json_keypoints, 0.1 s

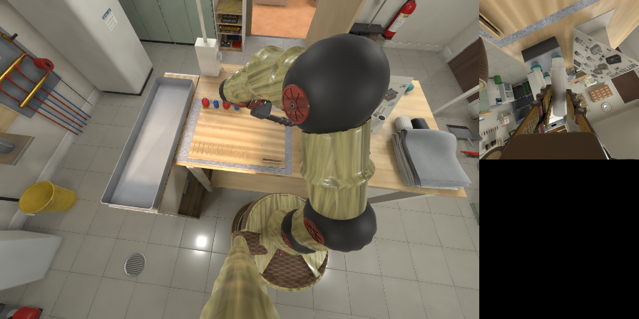R 456 4 254, -3 -90 -43, 92 -19 33, 29. Base. Camera 34 197 796, 38 2 -92, 6 -100 0
{"arm": {"points": [459.2, 112.4, 305.8, 432.7, 8.8, 246.0, 478.3, -0.6, 262.3]}, "base": [0.0, 0.0, 0.000]}

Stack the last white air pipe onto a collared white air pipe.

{"arm": {"points": [465.3, 74.3, 307.1, 450.7, -38.5, 267.4, 470.5, -40.8, 272.0]}}
